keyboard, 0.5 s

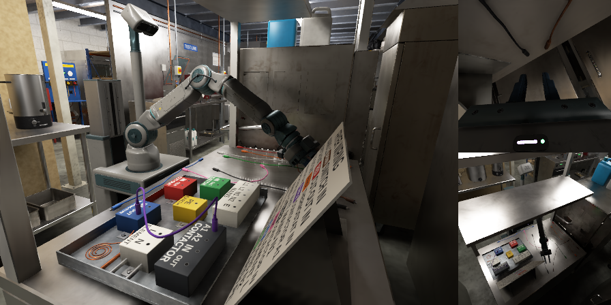R 292 263 703, 63 59 -50, 74 -27 62, 28. Base. Camera 356, 0 28 96, 100 -1 0

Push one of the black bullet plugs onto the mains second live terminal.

> d16 f38 s29 k12 q11 j7
